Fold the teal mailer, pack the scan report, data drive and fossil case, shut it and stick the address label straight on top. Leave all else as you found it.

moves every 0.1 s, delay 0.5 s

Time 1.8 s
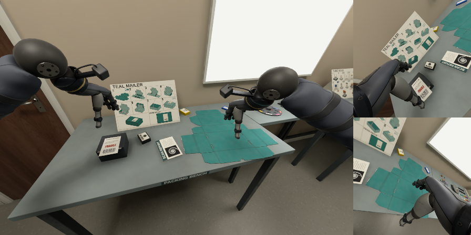C532 R554570343500600500505500600096t515488623i521606624m504606625r487607622l472604602e618554284 L437557342500600500495500400096t515512623i521394624m504394625r487393622l472396602e375549281 E503532

hold
R500497500 L500497500
R500491500e500491500 L500491500e500491500
R500483500e500483500 L500484500e500483500
R500477499e500478500 L500477499e500478500
R500473499e499477501 L500473499e501477501
R500476500e499478501 L500476500e501478501
R500480500e500479500 L500480500e500480500
R500482500e500481500 L500482500e500481500
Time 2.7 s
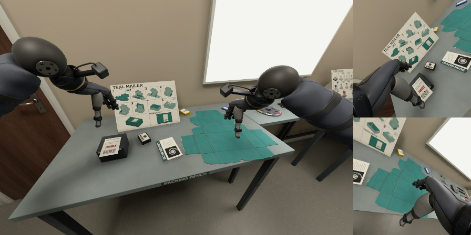C532 R554569343500600500505500600096t515488623i521606624m504606625r487607622l472604602e618554284 L437557342500600500495500400096t515512623i521394624m504394625r487393622l472396602e375549281 E503532

R500481500e500481500 L500481500e500481500
R500481500e500481500 L500480500e500480500
R500483500e501481499 L500483500e499481499
R500490499e501486499 L500490500e498486498
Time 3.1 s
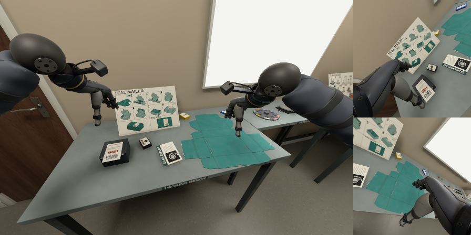C532 R554568343500600500505500600096t515488623i521606624m504606625r487607622l472604602e618553284 L437555342500600500495500400096t515512623i521394624m504394625r487393622l472396602e376548282 E503532

hold
hold
hold
hold
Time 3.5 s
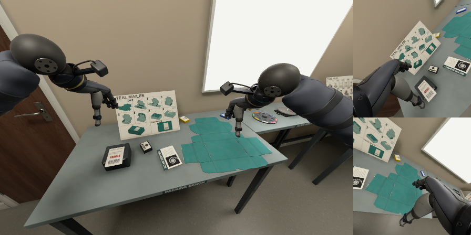C532 R554568343500600500505500600096t515488623i521606624m504606625r487607622l472604602e618553284 L437556342500600500495500400096t515512623i521394624m504394625r487393622l472396602e376548282 E503532

hold
R500499500 B500500498
B500500493
B500500484
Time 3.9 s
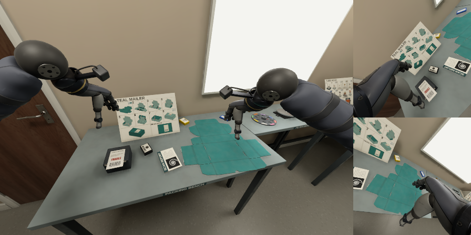C532 R554570343500600500505500600096t515488623i521606624m504606625r487607622l472604602e618554283 L437558342500600500495500400096t515512623i521394624m504394625r487393622l472396602e375549281 E503532

B500500474
L502499500 B500500465
R502500499 B500500457
R502499499 L502499500 B500500450
B500500443
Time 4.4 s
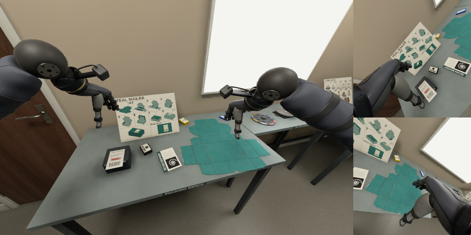C532 R554570343500600500505500600096t515488623i521606624m504606625r487607622l472604602e619554283 L437557342500600500495500400096t515512623i521394624m504394625r487393622l472396602e376549282 E503532

B500500437
R501500500 B500500431
L501500500 B500500427
R501500499 B500500423
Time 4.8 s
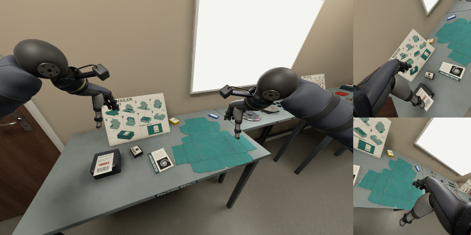C532 R554570343500600500505500600096t515488623i521606624m504606625r487607622l472604602e620554281 L437557342500600500495500400096t515512623i521394624m504394625r487393622l472396602e377549284 E503532

B500500421
B500500419
B500500418
B500500419
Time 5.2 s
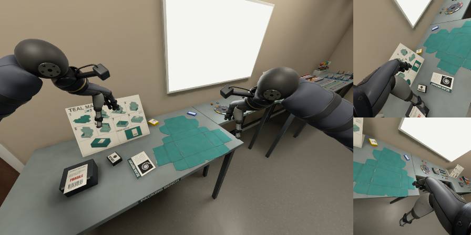C532 R554570343500600500505500600096t515488623i521606624m504606625r487607622l472604602e620554280 L437557342500600500495500400096t515512623i521394624m504394625r487393622l472396602e378549285 E503532

B500500420
B500500423
B500500426
B500500431
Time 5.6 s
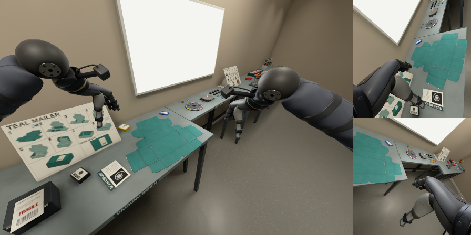C532 R554570342500600500505500600096t515488623i521606624m504606625r487607622l472604602e620554279 L437557343500600500495500400096t515512623i521394624m504394625r487393622l472396602e378549285 E503532

B500500436
B500500443
B500500450
R499500500 L499500499 B500500458
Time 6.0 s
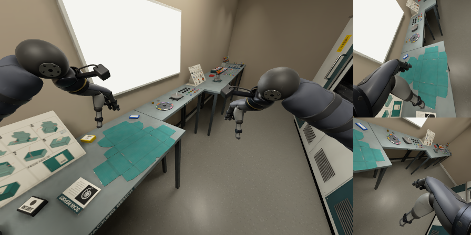C532 R554570342500600500505500600096t515488623i521606624m504606625r487607622l472604602e620554280 L437557343500600500495500400096t515512623i521394624m504394625r487393622l472396602e377549285 E503532

B500500465
B500500474
B500500483
R498499500 L498500499 B500500492
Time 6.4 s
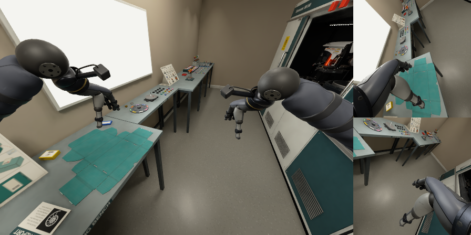C532 R554570342500600500505500600096t515488623i521606624m504606625r487607622l472604602e619554281 L437557343500600500495500400096t515512623i521394624m504394625r487393622l472396602e377549284 E503532

B503500498
B511500500
B521500501
B531500501
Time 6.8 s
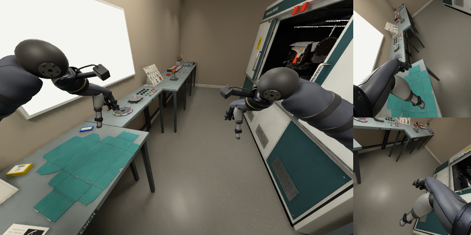C532 R554570343500600500505500600096t515488623i521606624m504606625r487607622l472604602e618554283 L437557342500600500495500400096t515512623i521394624m504394625r487393622l472396602e376549282 E503532

R501503505 B540500501
B547500501
B554500501
B560500501
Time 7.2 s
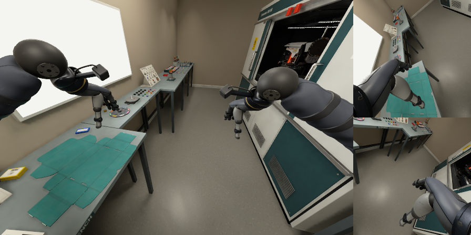C532 R554569343500600500505500600096t515488623i521606624m504606625r487607622l472604602e618554287 L437557342500600500495500400096t515512623i521394624m504394625r487393622l472396602e376549284 E503532

B564500501
B566500501
B568500501
B568500501
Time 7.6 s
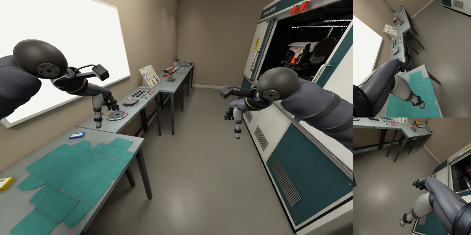C532 R554570343500600500505500600096t515488623i521606624m504606625r487607622l472604602e618554287 L437557342500600500495500400096t515512623i521394624m504394625r487393622l472396602e375549285 E503532

B565500501
B562500501
B557500501
B551500501
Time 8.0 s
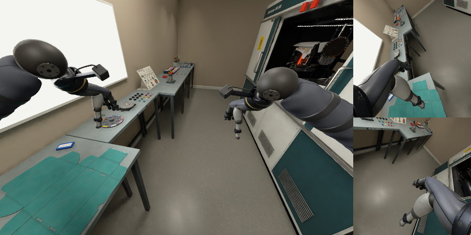C532 R554570343500600500505500600096t515488623i521606624m504606625r487607622l472604602e618554287 L437557342500600500495500400096t515512623i521394624m504394625r487393622l472396602e375549285 E503532

B544500501
B536500500
B527500500
B517500500
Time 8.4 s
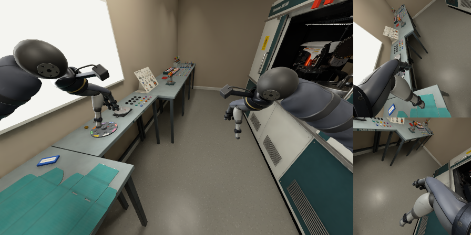C532 R554570343500600500505500600096t515488623i521606624m504606625r487607622l472604602e618554286 L437557342500600500495500400096t515512623i521394624m504394625r487393622l472396602e375549284 E503532

B507500501
B501500504
B499500510
B500500518
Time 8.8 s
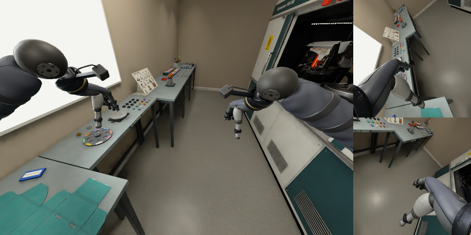C532 R554570342500600500505500600096t515488623i521606624m504606625r487607622l472604602e618554284 L437558342500600500495500400096t515512623i521394624m504394625r487393622l472396602e375549282 E503532

B500500526
L498501502 B500500534
R498500501 L498500500 B500500542
B500500548
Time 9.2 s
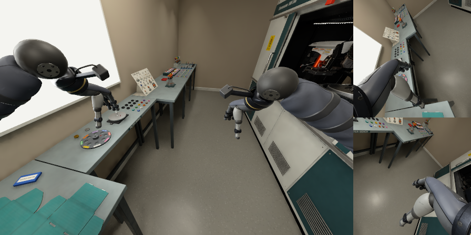C532 R554570343500600500505500600096t515488623i521606624m504606625r487607622l472604602e617554284 L437557342500600500495500400096t515512623i521394624m504394625r487393622l472396602e375549281 E503532

B500500554
B500500560
B500500566
R499500500 L499500499 B500500570
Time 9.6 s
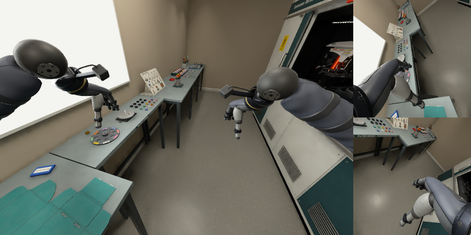C532 R554570343500600500505500600096t515488623i521606624m504606625r487607622l472604602e616554285 L436557342500600500495500400096t515512623i521394624m504394625r487393622l472396602e374549278 E503532

B500500574
B500500577
B500500579
B500500581
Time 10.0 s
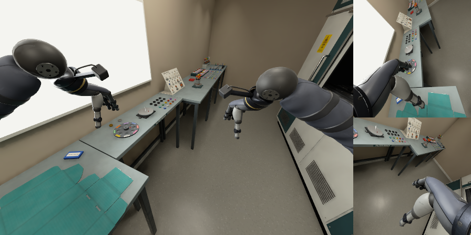C532 R553570343500600500505500600096t515488623i521606624m504606625r487607622l472604602e616554287 L436557342500600500495500400096t515512623i521394624m504394625r487393622l472396602e373549278 E503532

L500500500 B500500583
B500500583
B500500582
B500500581
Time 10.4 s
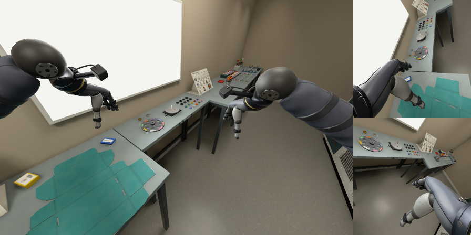C532 R553570343500600500505500600096t515488623i521606624m504606625r487607622l472604602e616554288 L436557342500600500495500400096t515512623i521394624m504394625r487393622l472396602e373549277 E503532

B500500579
B500500576
B500500573
B500500568
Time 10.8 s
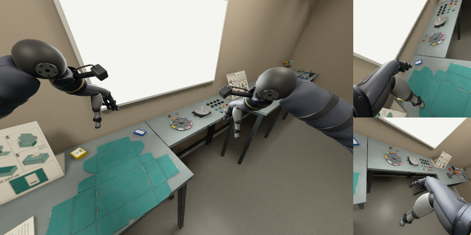C532 R553570343500600500505500600096t515488623i521606624m504606625r487607622l472604602e616554288 L436557342500600500495500400096t515512623i521394624m504394625r487393622l472396602e373549277 E503532

B500500563
B500500557
B500500552
L501499500 B500500545
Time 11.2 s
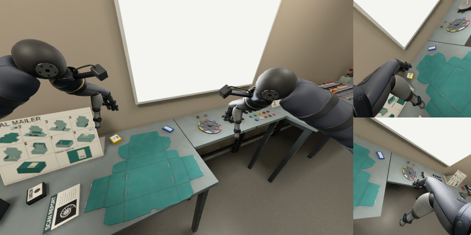C532 R553570343500600500505500600096t515488623i521606624m504606625r487607622l472604602e616554287 L436557342500600500495500400096t515512623i521394624m504394625r487393622l472396602e373549277 E503532

B500500538
R501500500 L502500500 B500500530
R502500500 B500500523
B500500515
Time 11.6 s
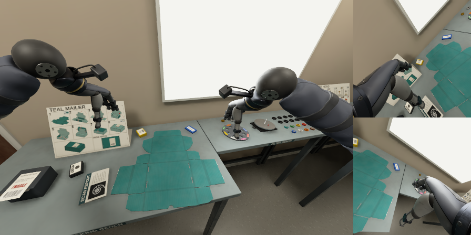C532 R553570343500600500505500600096t515488623i521606624m504606625r487607622l472604602e616554286 L436557342500600500495500400096t515512623i521394624m504394625r487393622l472396602e374549278 E503532

R502500499 B500500507
L501500500
hold
hold
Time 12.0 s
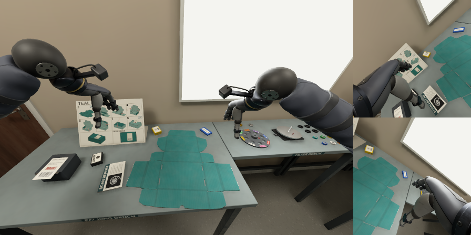C532 R553570343500600500505500600096t515488623i521606624m504606625r487607622l472604602e617554285 L437557342500600500495500400096t515512623i521394624m504394625r487393622l472396602e375549280 E503532

hold
hold
E498511
E494534
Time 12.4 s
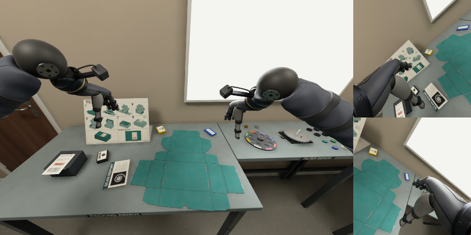C532 R554570343500600500505500600096t515488623i521606624m504606625r487607622l472604602e618554284 L437557342500600500495500400096t515512623i521394624m504394625r487393622l472396602e375549281 E503532

E490556
E489561
E491545
hold
hold
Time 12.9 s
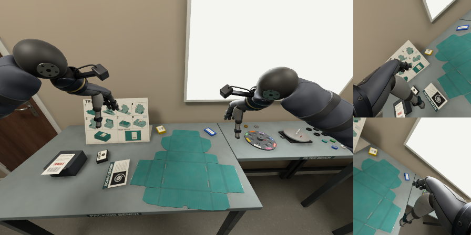C533 R553569343500600500505500600096t515488623i521606624m504606625r487607622l472604602e618554284 L436557342500600500495500400096t515512623i521394624m504394625r487393622l472396602e375549281 E503534

hold
hold
hold
hold
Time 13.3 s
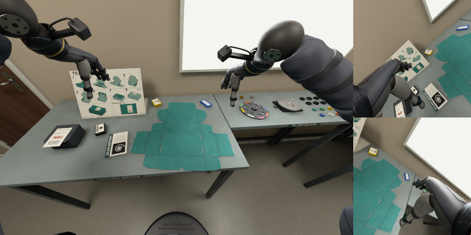C546 R548564347500600500501500600096t515488623i521606624m504606625r487607622l472604602e615549291 L431552341500600500500500400096t515512623i521394624m504394625r487393622l472396602e373544278 E500547

hold
Li499500500m500505500r500501500
Li497500500m500529496r500518501l500505503
Li496500500m501553477r500547490l503533506
Li495500500m502552460r502562461l507560489
Lm502530456r503543450l507557460
Lm501510472r502517458l502529455
